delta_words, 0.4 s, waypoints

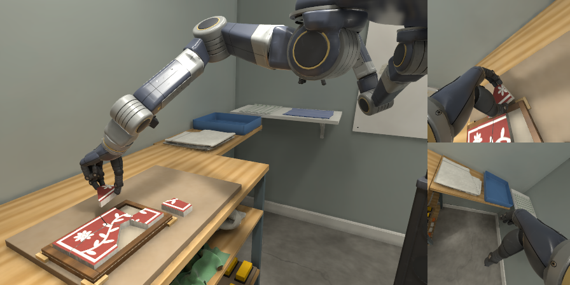R 425 76 1153, 0 100 0, -54 0 84, 96, tips 15 -12 123, 21 106 124, 4 106 125, -13 107 122, -28 104 102. L -279 306 618, -4 100 2, 90 4 -44, 48, tips 15 -15 124, 24 -78 125, 6 -79 125, -10 -42 56, -22 -42 52. Base. Camera 1253, 0 29 96, 100 0 0

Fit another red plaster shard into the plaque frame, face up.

R right 0 tipaway 0 L right 70 near 80 tipaway 2 cw 9 tipleft 4 close 15t502483497i499508499m499510498r500499499l501501501 B500500500
